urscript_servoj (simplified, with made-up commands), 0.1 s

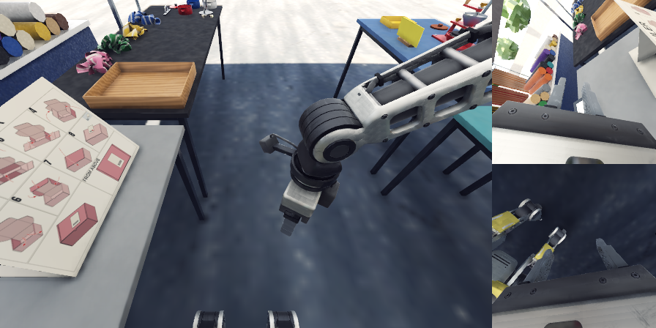R joints 115 28 -125 131 94 -59 34, 300 -100 150, 0 0 -100, 87 -50 0, 80. L joints -20 45 72 107 64 -66 -78, 329 665 330, 87 35 -35, -14 -51 -85, 31. Torso joints 427. Base. Head 0 50. Camera 117 0 516, 64 0 -77, 0 -100 0
right: servoj([2.0103, 0.4948, -2.1830, 2.2789, 1.6323, -1.0294, 0.5951])
right: rq_move(69)
left: servoj([-0.3571, 0.7829, 1.2637, 1.8591, 1.1218, -1.1501, -1.3585])
left: rq_move(183)
set_torso([0.427])
set_base([0.000, 0.000, 0.0000])
set_head([0.0009, 0.8742])

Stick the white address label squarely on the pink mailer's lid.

left: servoj([-0.3418, 0.7373, 1.2689, 1.6766, 1.1818, -1.0139, -1.6255])
